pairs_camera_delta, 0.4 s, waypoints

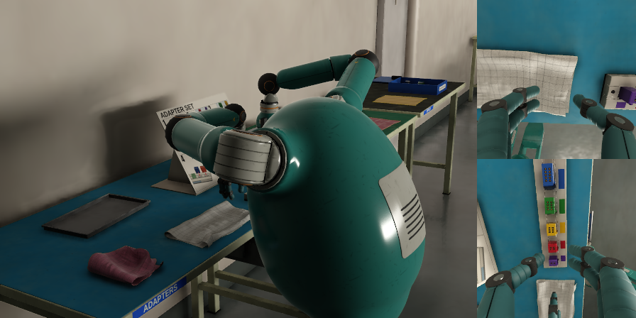R 101 -12 2008, 2 96 27, 86 12 -49, 36, tips 0 -27 145, 12 26 147, -12 26 147. L -11 98 1873, 1 97 25, 54 -22 81, 51, tips 0 34 145, 12 -34 146, -12 -34 146. Base. Camera 1481, -2 -96 -28

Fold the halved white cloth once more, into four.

R: position x=+0 y=+0 z=+0 grip=+1 thumb thumb_x=+0 thumb_y=+0 thumb_z=+0 index index_x=+0 index_y=+1 index_z=-1 middle middle_x=+0 middle_y=+0 middle_z=+0 | L: position x=+5 y=+53 z=+17 rotation rx=-0.6 ry=+0.8 rz=+0.9 grip=+1 thumb thumb_x=+0 thumb_y=+0 thumb_z=+0 index index_x=+0 index_y=-1 index_z=+0 middle middle_x=+0 middle_y=-1 middle_z=+0 | base forward=+0 left=+0 turn_left=+0.0
